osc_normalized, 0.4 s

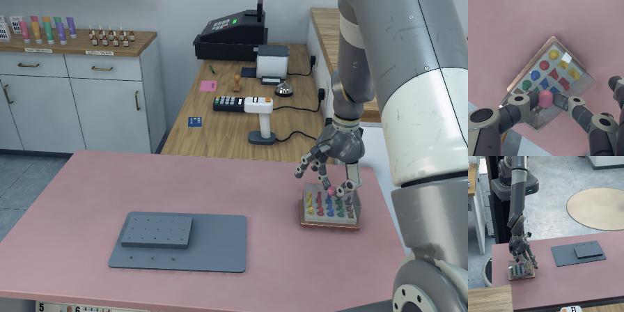R 612 -186 104, 0 0 -100, 94 34 0, 17, tips 0 -22 175, 30 95 176, 0 18 177, -30 94 176. Base. Camera -74 253 697, 81 -21 -55, -24 -97 1

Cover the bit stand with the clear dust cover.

[0.004, 0.000, -0.044, 0.000, 0.000, 0.000, 0.98, 0.000, 0.000, 0.000, 0.000, 0.000, 0.000, 0.000, 0.000, 0.000, 0.000, 0.000, 0.000, 0.000, 0.000, 0.000]
